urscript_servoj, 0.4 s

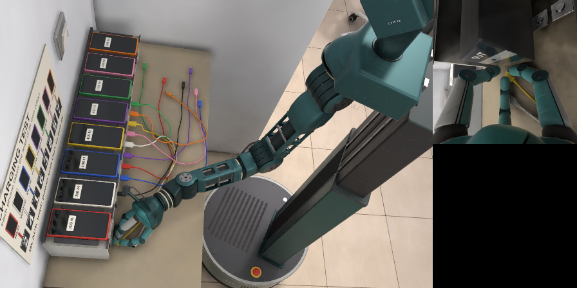R joints -48 9 82 112 -18 70, 411 471 22, 35 77 -54, -24 -48 -84, 15, tips 0 -18 152, 16 9 152, -10 6 150. Torso joints 663. Base. Camera 205 733 1228, 7 -49 -87, -89 -41 17
servoj([-0.8410, 0.1571, 1.4312, 1.9527, -0.3100, 1.2235])
rq_move(229)
set_thumb([0.000, -0.018, 0.152])
set_index([0.016, 0.009, 0.152])
set_middle([-0.010, 0.006, 0.150])
set_torso([0.663])
set_base([0.000, 0.000, 0.0000])

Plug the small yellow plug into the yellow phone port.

servoj([-0.8475, 0.1354, 1.5872, 1.2222, -0.2932, 1.9500])
rq_move(223)
set_thumb([0.000, -0.017, 0.152])
set_index([0.015, 0.009, 0.152])
set_middle([-0.016, 0.009, 0.153])
set_base([0.000, 0.000, 0.0003])
